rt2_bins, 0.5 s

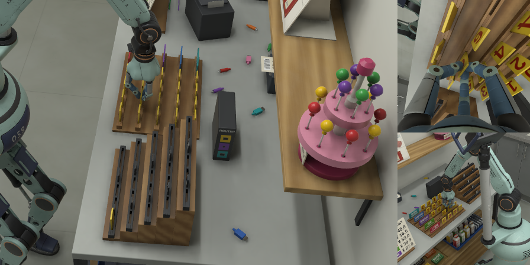R 358 216 891, 0 0 -100, 96 29 0, 0, tips 0 -9 146, 6 5 145, -5 5 146. Base. Camera 804 -989 2132, -14 67 -73, 94 32 11

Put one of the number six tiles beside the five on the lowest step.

0 137 87 189 128 128 128 196 128 130 125 126 127 124 131 127 124 128 128 128
